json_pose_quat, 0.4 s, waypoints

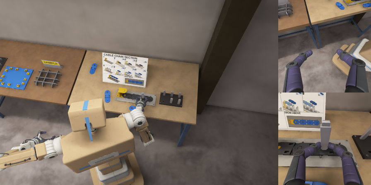R 383 -458 75, 75 -46 -47, -52 -85 0, 13, tips 0 -15 145, 0 14 146. L 279 363 190, 48 -49 -72, -72 -70 0, 68, tips 0 43 146, 0 -42 147. Base. Camera -540 -95 1895, 47 -17 -87, -36 -93 -1
{"right": {"position": [0.383, -0.458, 0.075], "rotation": [0.141, 0.825, -0.231, 0.496], "gripper": 0.013, "thumb": [0.000, -0.015, 0.145], "index": [0.000, 0.014, 0.146]}, "left": {"position": [0.279, 0.363, 0.190], "rotation": [0.145, 0.856, -0.360, 0.342], "gripper": 0.068, "thumb": [0.000, 0.043, 0.146], "index": [0.000, -0.042, 0.147]}, "base": [0.000, 0.000, 0.000]}

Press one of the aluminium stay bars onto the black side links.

{"right": {"position": [0.435, -0.377, 0.073], "gripper": 0.000, "thumb": [0.000, 0.015, 0.127], "index": [0.000, -0.031, 0.113]}, "left": {"gripper": 0.069, "index": [0.000, -0.043, 0.146]}, "base": [0.000, 0.000, 0.001]}
